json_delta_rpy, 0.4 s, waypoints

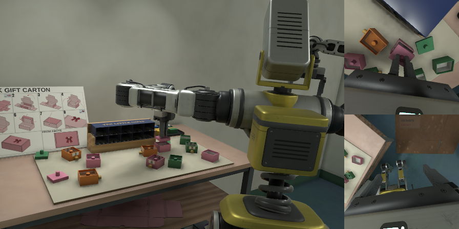R 352 -197 342, 0 0 -100, 0 -100 0, 110. L 425 378 90, 0 0 -100, 87 -50 0, 13. Base. Camera -832 280 490, 97 5 -23, 7 -99 9

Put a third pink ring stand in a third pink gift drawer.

{"right": {"position": {"x": 0.0, "y": 0.2, "z": 0.0}}, "left": {"position": {"x": 0.1, "y": 0.1, "z": -13.7}, "rotation": {"roll": -0.2, "pitch": 0.5, "yaw": 0.0}, "grip": 0.00}}
